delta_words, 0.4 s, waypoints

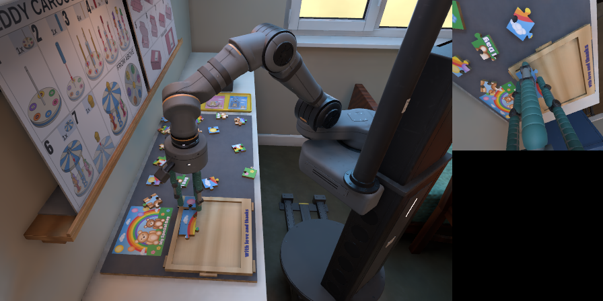R -90 588 536, 1 100 0, 98 -1 19, 46. Base. Camera 633, 0 61 79, 100 -1 0

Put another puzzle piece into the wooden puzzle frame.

R left 1 down 2 away 1 tipleft 1 close 9 B500500500
